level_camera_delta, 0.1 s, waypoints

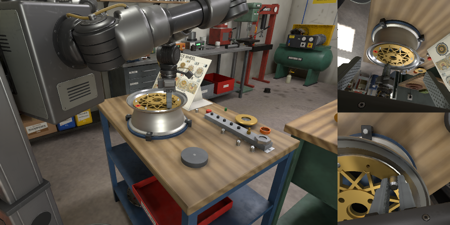R -1 340 797, 0 100 0, 6 0 -100, 15. L -268 171 1072, 44 77 -46, 72 0 69, 110. Base. Camera 477, 0 43 90, 100 1 0

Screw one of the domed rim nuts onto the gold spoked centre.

R498500500500610500485 L500500500500500500500 B500500500
